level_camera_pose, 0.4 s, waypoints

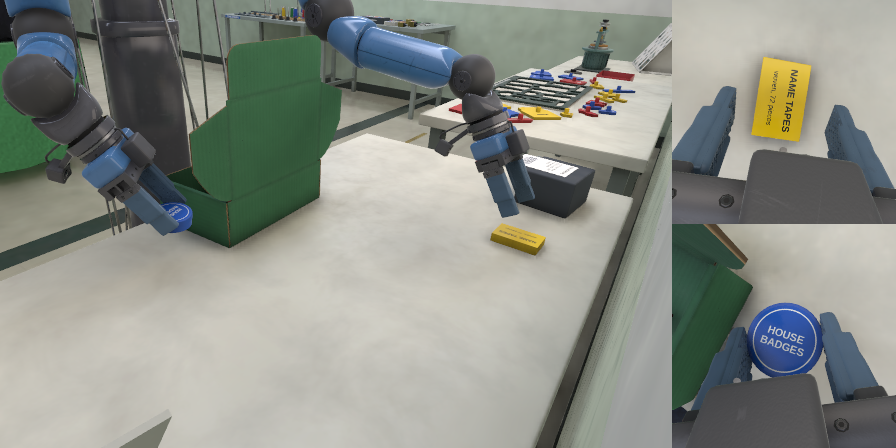R -230 315 619, 56 81 14, 10 11 -99, 55. L 325 332 738, 42 85 -32, -61 0 -79, 72. Base. Camera 408, 2 47 88, 100 -4 0
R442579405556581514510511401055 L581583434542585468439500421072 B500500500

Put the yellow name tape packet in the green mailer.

R442579405556581514510511401047 L582585434542585468439500421072
